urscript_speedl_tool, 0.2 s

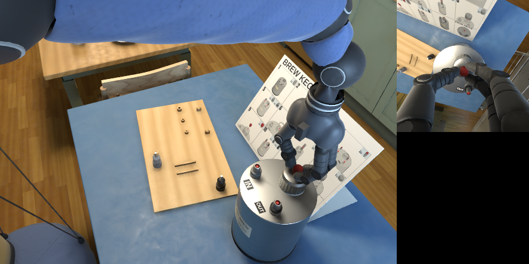R 217 560 421, -1 100 1, 64 1 -77, 10, tips 0 -18 177, 15 15 178, -15 15 178. Base. Camera 845, 0 73 68, 100 0 0

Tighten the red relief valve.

speedl(in_tool([0.007, 0.003, -0.001, -0.01, 0.01, 1.87]), a=5)
rq_move(255)
set_thumb([0.000, 0.000, 0.000])
set_index([0.000, 0.000, 0.000])
set_middle([0.000, -0.007, -0.001])
set_base([0.000, 0.000, 0.00])
